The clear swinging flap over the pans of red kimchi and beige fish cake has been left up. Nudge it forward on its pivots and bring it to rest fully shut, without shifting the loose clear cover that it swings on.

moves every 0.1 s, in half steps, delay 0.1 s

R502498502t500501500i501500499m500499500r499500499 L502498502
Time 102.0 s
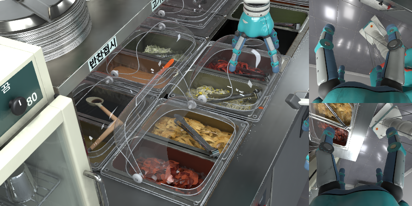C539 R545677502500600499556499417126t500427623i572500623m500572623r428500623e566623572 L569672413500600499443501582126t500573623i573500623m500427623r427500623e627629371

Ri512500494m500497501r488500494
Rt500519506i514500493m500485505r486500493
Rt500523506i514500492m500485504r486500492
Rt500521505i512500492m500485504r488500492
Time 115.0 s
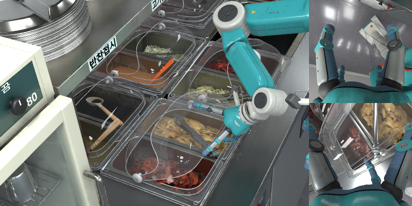C539 R520743501436570532561571465109t500398603i601500604m500521624r399500604e537684551 L569672413501600499443501582126t500573623i573500623m500427623r427500623e627629371

R519552492506500509500t500502501m500495500e492526459
R515550493506500511500t500503502m500493498e494526456
R511550494506500511500m500491497e496526458
R509540496m500492496e498518468
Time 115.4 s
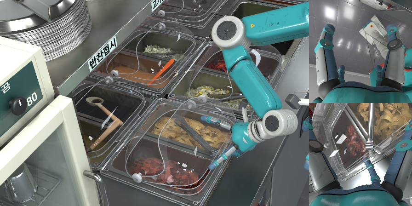C539 R523755499431563535555577468102t500402605i601500604m500517623r399500604e536690542 L569672413501600499443501582126t500573623i573500623m500427623r427500623e627629371

R508528497e500512478
R508518497m500499498e499506484
R510514498m500504500e499504486
R509510496m500509501
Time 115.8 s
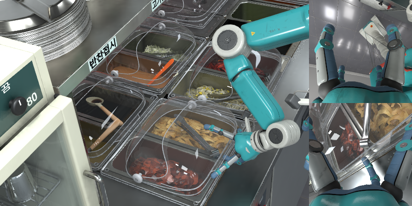C539 R524760499430563535554578469099t500402605i601500604m500514621r399500604e535692538 L569672413501600499443501582126t500573623i573500623m500427623r427500623e627629371

R508506497m500511503
R508504499m500511503
R509502496m500505503
R513500496m500499502
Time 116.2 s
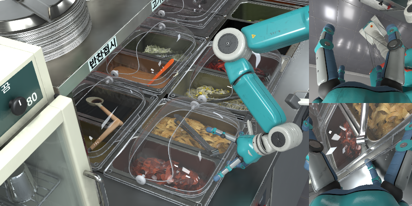C539 R526762498430563535554578469108t500402605i601500604m500523624r399500604e536693537 L569672413501600499443501582126t500573623i573500623m500427623r427500623e627629371

R513500496m500494501
R508500497m500492499
R504498499m500490497
Rm500491496
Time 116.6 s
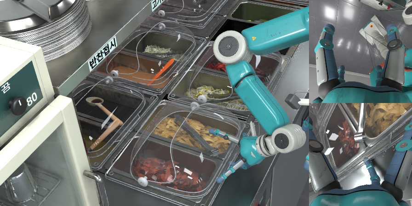C539 R527762497431563535555578469102t500402605i601500604m500517624r399500604e536695536 L569672413501600499443501582126t500573623i573500623m500427623r427500623e627629371

Rm500496497
Rm500502499
Rm500506499
R500496502m500506499
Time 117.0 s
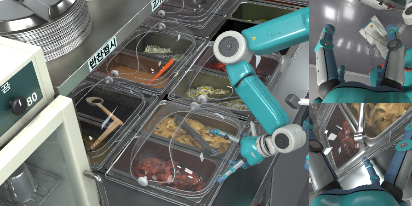C539 R527762497431563535555578469101t500402605i601500604m500516622r399500604e536695536 L569672413501600499443501582126t500573623i573500623m500427623r427500623e627629371

R498494502500502500500m500507500
R494492503500504500500m500506501
R491492506500504500500m500503502
R489494506500506500500m500495501
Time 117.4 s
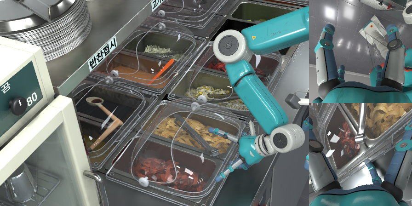C539 R526761498432563537554578467109t500402605i601500604m500524623r399500604e536694536 L569672413501600499443501582126t500573623i573500623m500427623r427500623e627629371

R489496508500506500500m500494501
R491498508500506500500m500494501
R495498505m500492499
R496496503500502502500m500490497
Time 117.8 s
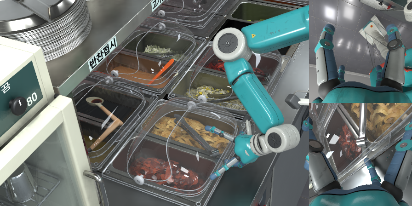C539 R524761499433563539553578465105t500402605i601500604m500520625r399500604e536693537 L569672413501600499443501582126t500573623i573500623m500427623r427500623e627629371

Rm500489495
Rm500494496
Rm500499498
Rm500505499
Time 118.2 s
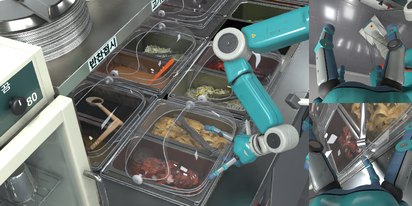C539 R524761499433562540552578465098t500402605i601500604m500513621r399500604e536693537 L569672413501600499443501582126t500573623i573500623m500427623r427500623e627629371

R502498500500502500500m500507500
R504500499500504500500m500509501
R504502499500506500500m500509503
R504504499500508500500m500505503
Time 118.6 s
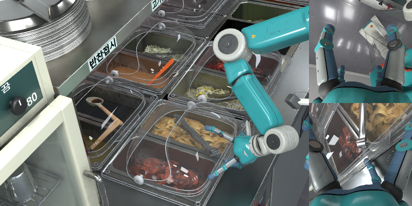C539 R524762499434562542551578464107t500402605i601500604m500522623r399500604e536694536 L569672413501600499443501582126t500573623i573500623m500427623r427500623e627629371

R506504499500510498500m500498502
R508504499500512498500m500495501e497502484
R508502499500512500500m500495501e496498480
R506500499500512500500e499500482
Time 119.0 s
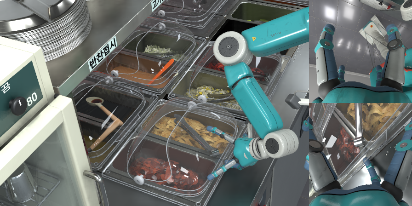C539 R525763498438563547548578460101t500402605i601500604m500517624r398500603e536695533 L569672413501600499443501582126t500573623i573500623m500427623r427500623e627629371

R506500499500512500500m500499500
R508500499500510500500m500501498
R508502497500510500500m500506499
R508500497502508500500
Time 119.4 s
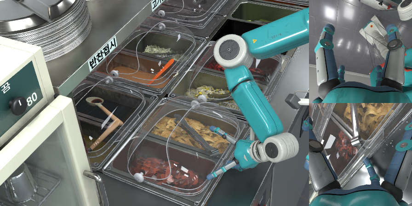C539 R526763498441563551544578456100t500402605i601500604m500515623r398500603e536696531 L569672413501600499443501582126t500573623i573500623m500427623r427500623e627629371

R508498497502506498500
Rm500502501
R500500502500502500500m500501502
Rm500500502
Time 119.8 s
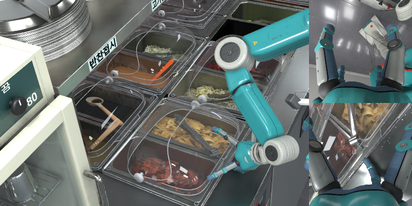C539 R527763497443563553544578455102t500402605i601500604m500518623r399500604e536697530 L569672413501600499443501582126t500573623i573500623m500427623r427500623e627629371

hold
Rm500503502
Rm500505502
R500498502500498500500m500507502
R498496502500492500500m500509501
R497496505500488500500m500508501e494488503
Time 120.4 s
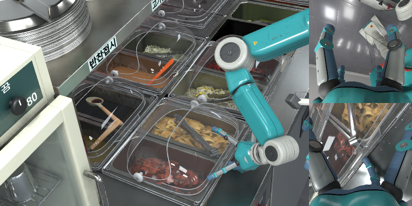C539 R527763497443563553544578455101t500402605i601500604m500516623r399500604e536697530 L569672413501600499443501582126t500573623i573500623m500427623r427500623e627629371

R497498505500488500500m500508500
R497498505500490500500
R498498502500492500500m500506502
R502496500500492500500m500503503
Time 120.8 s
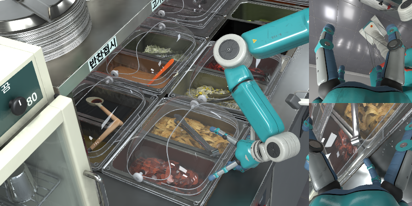C539 R526763498439563548548578459105t500402605i601500604m500520622r399500604e535694532 L569672413501600499443501582126t500573623i573500623m500427623r427500623e627629371

R509494496500488500500m500498502
R511494496500488500500m500495501
Rm500496500
Rm500498499
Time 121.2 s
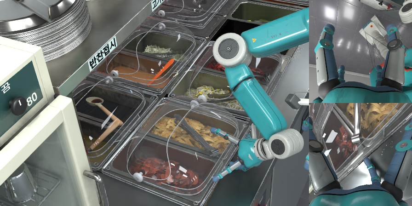C539 R528762497435563543551578463103t500402605i601500604m500518624r399500604e535694532 L569672413501600499443501582126t500573623i573500623m500427623r427500623e627629371

Rm500501499
hold
R502496500500496500500m500501500
R504498499498488500500
R504498501498478500500
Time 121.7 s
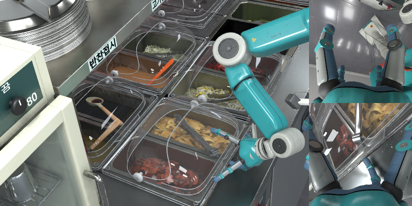C539 R528762497433563540553578465103t500402605i601500604m500518623r399500604e535693532 L569672413501600499443501582126t500573623i573500623m500427623r427500623e627629371

R504498501500472500500
R504496499500470500500
R502496500500472500500
R500498502500478502500
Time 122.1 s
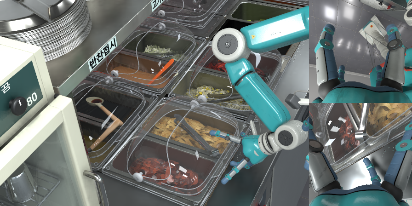C539 R528762496426563525559578477103t500402605i601500604m500518623r399500604e534691536 L569672413501600499443501582126t500573623i573500623m500427623r427500623e627629371

R500498502500484500500
R500498502500488500500
R498496502500492500500
R498498502500496500500
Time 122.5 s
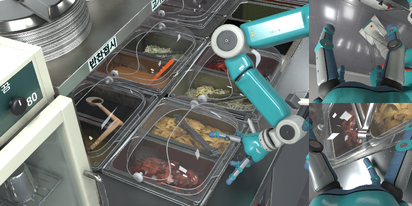C539 R528762496424563518561578483103t500402605i601500604m500518623r399500604e534689538 L569672413501600499443501582126t500573623i573500623m500427623r427500623e627629371

hold
R500498502500498500500
hold
hold
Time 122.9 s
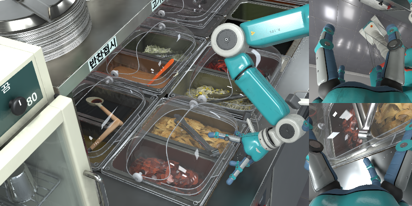C539 R527762497424563516561578484103t500402605i601500604m500518623r399500604e534689538 L569672413501600499443501582126t500573623i573500623m500427623r427500623e627629371

hold
R511492494500512500500e498504480
R520482488498522500500
R524458486495522493500
R523436490493516483500
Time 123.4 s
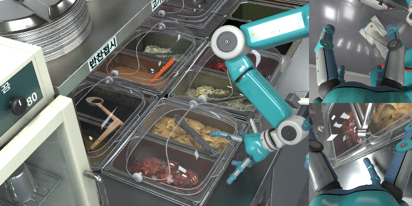C539 R530760495427564524560577477103t500402605i601500604m500518623r399500604e534689535 L569672413501600499443501582126t500573623i573500623m500427623r427500623e627629371

R513424494490514479500
R506424497490514479500
R498432500491512481500
R492440503491510483500
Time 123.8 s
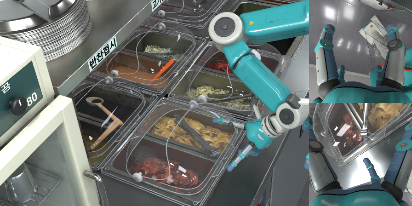C539 R533744493440576526567565465103t500402605i601500604m500518623r399500604e532678541 L569672413501600499443501582126t500573623i573500623m500427623r427500623e627629371

R491450508493510485500e501450528
R491464508496508491500
R494480503497504496500
R498492500
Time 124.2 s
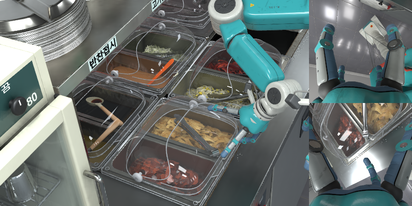C539 R531735495449582526570557457103t500402605i601500604m500518623r399500604e533670546 L569672413501600499443501582126t500573623i573500623m500427623r427500623e627629371

hold
hold
Rt500524517i471500519m500548501r529500519
Rt500522516i475500518m500553500r525500518
Rt500520513i477500515m500546498r523500515
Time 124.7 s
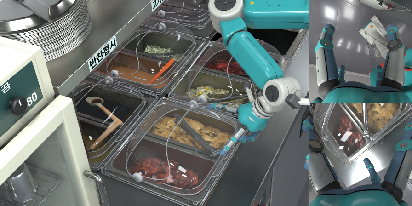C539 R531735494449582525570557457107t500405609i596500608m500526626r404500608e533670546 L569672413501600499443501582126t500573623i573500623m500427623r427500623e627629371

Rt500510505i489500505m500523495r511500505
Rt500504502
Rt500502501
hold
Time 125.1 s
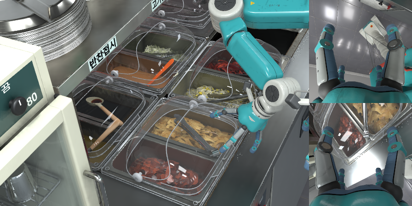C539 R531735494449582525570557457126t500426623i573500623m500572623r427500623e533670546 L569672413501600499443501582126t500573623i573500623m500427623r427500623e627629371

hold
hold
hold
hold
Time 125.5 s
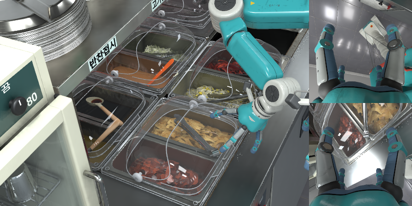C539 R531735494449582525570557457126t500427623i572500623m500572623r428500623e533670546 L569672413501600499443501582126t500573623i573500623m500427623r427500623e627629371

hold
hold
hold
hold
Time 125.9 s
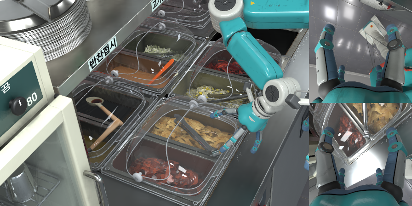C539 R531735494449582525570557457126t500427623i572500623m500572623r428500623e533670546 L569672413501600499443501582126t500573623i573500623m500427623r427500623e627629371

done
